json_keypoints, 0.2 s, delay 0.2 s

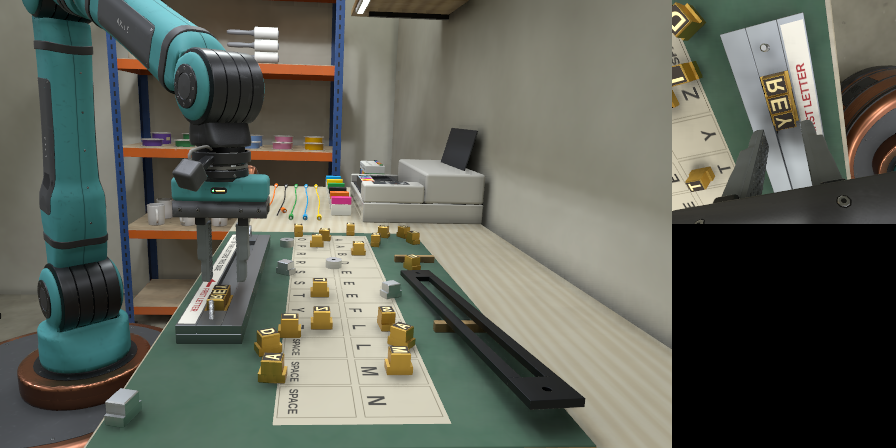R 524 -301 64, 0 0 -100, -97 -25 0, 32. Camera 777 -855 263, -19 96 -22, 98 20 3
{"arm": {"points": [524.2, -301.7, 183.7, 549.7, -294.8, 63.7, 499.3, -307.9, 63.6]}}

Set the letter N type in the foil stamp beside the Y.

{"arm": {"points": [536.0, -179.6, 197.3, 561.8, -174.5, 77.4, 510.8, -184.9, 77.3]}}
